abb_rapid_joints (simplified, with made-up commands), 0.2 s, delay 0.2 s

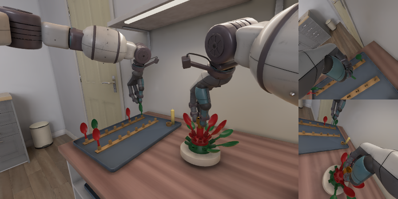R joints 98 29 -65 98 61 -71 20, 785 47 142, -1 0 -100, 73 68 0, 17, tips 21 40 153, 34 78 154, 9 77 154. L joints 134 43 -117 71 83 -88 114, 873 443 145, -2 -20 -98, -3 -98 20, 0, tips 21 -50 152, 33 -64 154, 8 -62 154. Torso joints 414. Base. Camera 348 -147 323, 70 68 -23, 68 -73 -7
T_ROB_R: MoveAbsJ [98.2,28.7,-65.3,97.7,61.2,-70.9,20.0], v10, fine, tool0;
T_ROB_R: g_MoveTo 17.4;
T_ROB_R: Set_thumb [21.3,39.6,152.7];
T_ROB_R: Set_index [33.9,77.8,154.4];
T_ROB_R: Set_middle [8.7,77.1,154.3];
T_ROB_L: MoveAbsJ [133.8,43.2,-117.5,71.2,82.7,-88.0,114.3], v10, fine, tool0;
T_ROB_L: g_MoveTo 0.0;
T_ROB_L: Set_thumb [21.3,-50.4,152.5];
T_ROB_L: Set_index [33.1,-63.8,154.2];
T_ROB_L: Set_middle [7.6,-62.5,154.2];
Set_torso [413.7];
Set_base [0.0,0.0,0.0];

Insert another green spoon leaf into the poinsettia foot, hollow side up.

T_ROB_R: MoveAbsJ [98.9,27.0,-66.5,101.2,49.4,-78.8,42.1], v80, fine, tool0;
T_ROB_R: g_MoveTo 2.4;
T_ROB_R: Set_thumb [22.4,57.6,146.7];
T_ROB_R: Set_index [32.3,68.7,151.4];
T_ROB_R: Set_middle [8.8,67.8,150.0];
T_ROB_L: MoveAbsJ [131.4,45.2,-110.4,77.0,93.6,-82.4,110.5], v300, fine, tool0;
T_ROB_L: Set_thumb [23.4,-72.4,143.5];
T_ROB_L: Set_index [30.5,-52.8,149.3];
T_ROB_L: Set_middle [7.2,-51.2,148.2];
Set_torso [412.7];
